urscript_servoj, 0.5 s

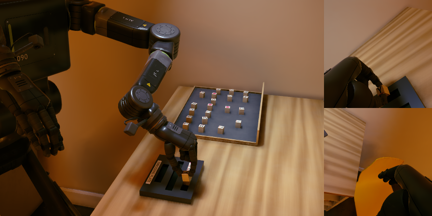R joints 81 68 -66 131 -116 86 -119, 413 -252 244, 0 0 -100, 100 0 0, 96, tips 15 -12 123, 21 106 124, 4 106 125, -13 107 122, -28 104 102. L joints 80 16 -102 86 31 -81 104, 575 60 61, 18 7 -98, -92 -34 -19, 5, tips 15 -32 124, 16 -60 126, 6 -45 62, -10 -42 56, -22 -42 51. Torso joints 307. Base. Camera 1027 -663 619, -54 74 -41, 81 59 0
servoj([1.4105, 1.1807, -1.1465, 2.2922, -2.0298, 1.4966, -2.0790]) # right
rq_move(0) # right
set_thumb([0.015, -0.012, 0.123]) # right
set_index([0.021, 0.106, 0.124]) # right
set_middle([0.004, 0.106, 0.125]) # right
set_ring([-0.013, 0.107, 0.122]) # right
set_little([-0.028, 0.104, 0.102]) # right
servoj([1.3994, 0.2876, -1.7819, 1.5056, 0.5396, -1.4197, 1.8096]) # left
rq_move(242) # left
set_thumb([0.015, -0.032, 0.124]) # left
set_index([0.016, -0.060, 0.126]) # left
set_middle([0.006, -0.045, 0.062]) # left
set_ring([-0.010, -0.042, 0.056]) # left
set_little([-0.022, -0.042, 0.051]) # left
set_torso([0.307])
set_base([0.000, 0.000, 0.0000])

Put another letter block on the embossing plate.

servoj([1.3699, 0.2707, -1.7892, 1.4807, 0.5142, -1.4385, 1.8443]) # left
rq_move(255) # left
set_thumb([0.018, -0.048, 0.119]) # left
set_index([0.018, -0.045, 0.121]) # left
set_middle([0.006, -0.044, 0.063]) # left
set_ring([-0.011, -0.043, 0.056]) # left
set_base([0.000, 0.000, -0.0002])
